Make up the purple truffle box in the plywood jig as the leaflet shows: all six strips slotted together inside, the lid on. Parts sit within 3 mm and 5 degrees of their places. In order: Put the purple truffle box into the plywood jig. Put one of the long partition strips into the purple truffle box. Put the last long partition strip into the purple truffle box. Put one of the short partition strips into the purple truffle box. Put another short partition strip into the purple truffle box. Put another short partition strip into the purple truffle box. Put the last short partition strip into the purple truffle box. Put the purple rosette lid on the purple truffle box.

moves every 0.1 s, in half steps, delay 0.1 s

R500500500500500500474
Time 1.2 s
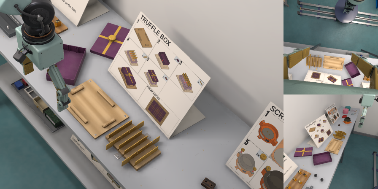C550 R450787487500600500434500575176e357639452

R500504509500498500500
R501510520500496500500
R501522544500492500500
R501534568500488500500
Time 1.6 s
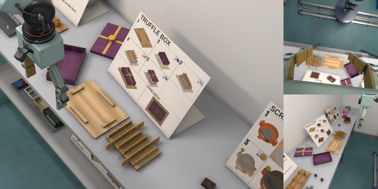C550 R450789491500600500432500573150e358640455

R502544588500484500500
R502550597500484500500
R502550601502482499500
R502552601504482498500
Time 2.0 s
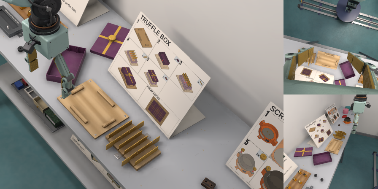C550 R450799511499600499424500565150e366647467

R502552601504482498500
R503550600504482498500
R502550603504482498500
R502552601504482498500
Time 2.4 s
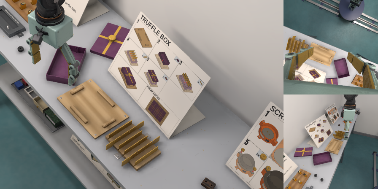C550 R451810532499600498416501554150e372655481

R502552601504482498500
R503552600504482500500
R503550600506482499500
R502552603505480497500
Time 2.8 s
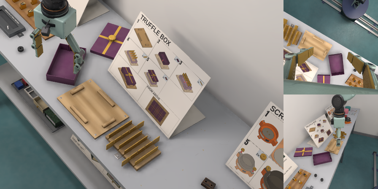C550 R451821554499600498409500542150e378666496

R502550601505480497500
R502552603504482498500
R503554600504482498500
R503556600505482497500
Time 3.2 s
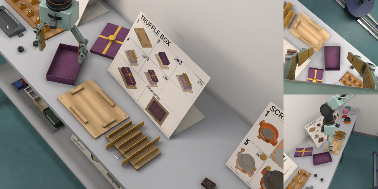C550 R452832575499600498404500529150e382679511

R503566590505484497500
R502578574505488497500
R502586555505490497500
R502584532
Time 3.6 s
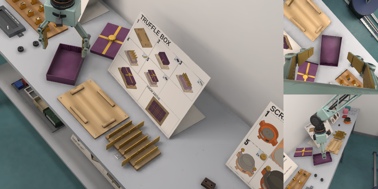C550 R452848591499600498402499520150e386694524

R502564513505498497500
R502544504
R502524499
hold
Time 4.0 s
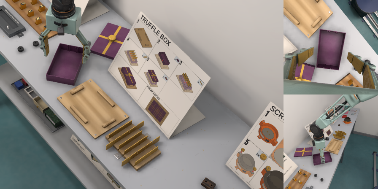C550 R452858593500600499402500519150e388700527

hold
hold
R500502500
R502512499
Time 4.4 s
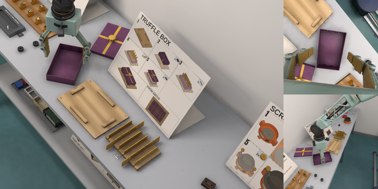C550 R452858593500600500402500519150e388700527

R501524497
R503530496
R501524497
R502514499
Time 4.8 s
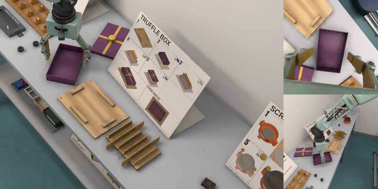C550 R453863592500600500402500519150e390702528

R500506500
hold
R500498500500500500462
R500500500
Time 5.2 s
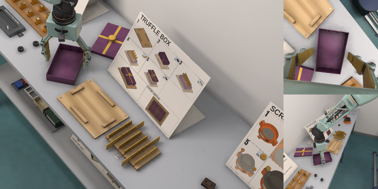C550 R453864592500600500402500519150e390703528

hold
hold
hold
hold
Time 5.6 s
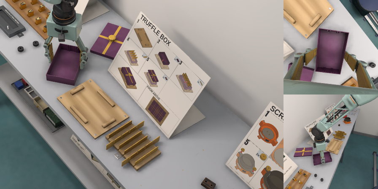C550 R453864592500600500402500519116e390703528

hold
hold
R500498500500500500496
R500486500
R500468500
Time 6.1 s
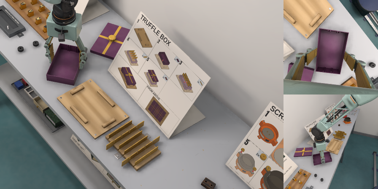C550 R453863592500600500402500519115e390702528

R501444497500498500500
R505430491500496500500
R516440473498488501500
R529464453498478501500
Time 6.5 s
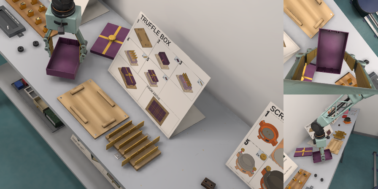C550 R454851590501600500401501514115e387694523

R539488433499468503500
R544498424499464503500
R548502420500464500500
R547504418497462499500
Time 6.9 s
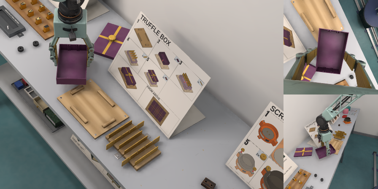C550 R463850575499600501401500489115e393691514

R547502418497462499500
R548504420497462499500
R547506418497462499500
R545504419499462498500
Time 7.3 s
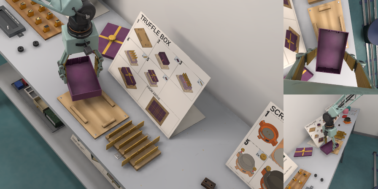C550 R473850557500600500408500461115e399690504

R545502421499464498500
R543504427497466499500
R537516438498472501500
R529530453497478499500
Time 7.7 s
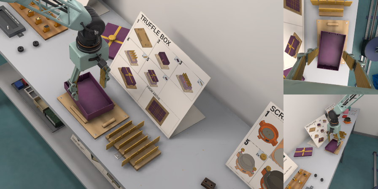C550 R482852542499600501421500439112e405690495

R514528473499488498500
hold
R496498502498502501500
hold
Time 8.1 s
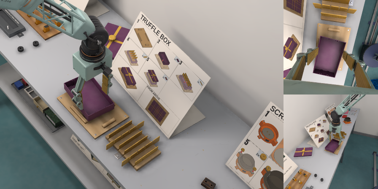C550 R483854539500600501424501435112e407691494

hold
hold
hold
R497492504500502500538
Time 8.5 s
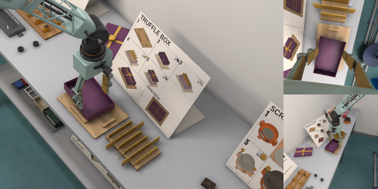C550 R483854539500600501424500435112e407692494

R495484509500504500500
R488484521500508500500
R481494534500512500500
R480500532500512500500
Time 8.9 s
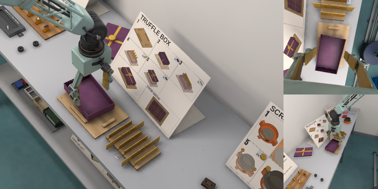C550 R481852543500600501420501440137e405690496

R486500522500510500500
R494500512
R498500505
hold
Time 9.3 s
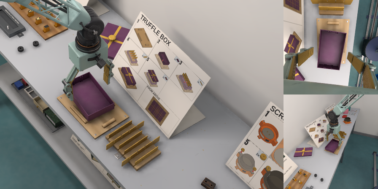C550 R479852546500600501418500443150e403690498

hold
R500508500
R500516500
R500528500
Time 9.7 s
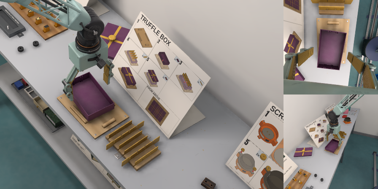C550 R479853546500600501418501443150e404691498

R500532500
R500528500
R500518500
R500508500
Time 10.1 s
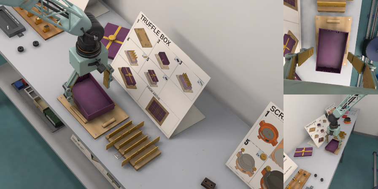C550 R479859546500600501418500443150e406694499

hold
hold
R500500500500500500462
hold
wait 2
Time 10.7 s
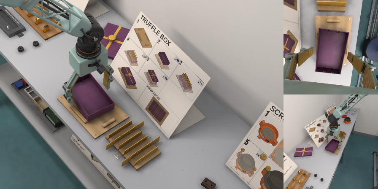C550 R479859546500600501418500443147e406694499

hold
hold
hold
hold
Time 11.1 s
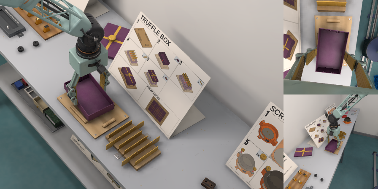C550 R479859546500600501418500443116e406694499

R500494500
R500484500500500500496
R501468497
R503454496
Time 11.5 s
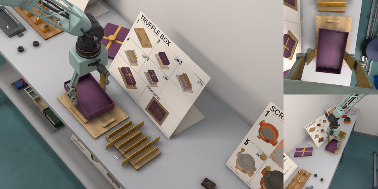C550 R479857546500600501418501443115e405692499

R507458488498494501500
R516478473498488501500
R520508464498486501500
R519530466498488501500
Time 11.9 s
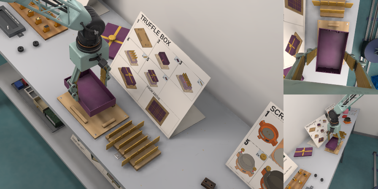C550 R481851542500600500421500438115e405690495

R514538478
R505534491497496499500
R499518498
R498506501499500498500
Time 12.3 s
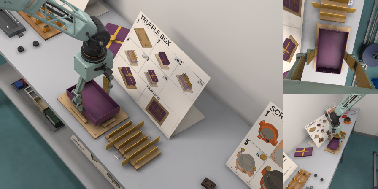C550 R484857538499600500425499434115e408694495

R500502500
hold
hold
hold
R498502501
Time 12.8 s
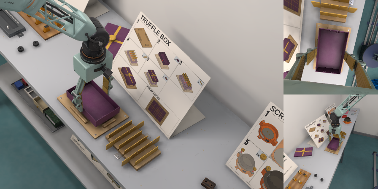C550 R484858538500600499424499435115e408694495

R498506501
R500510500
R500512500
R500512500
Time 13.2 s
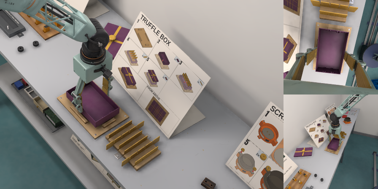C550 R483860538499600499424499435115e409695496

R500510500
R500510500
R500508500
hold
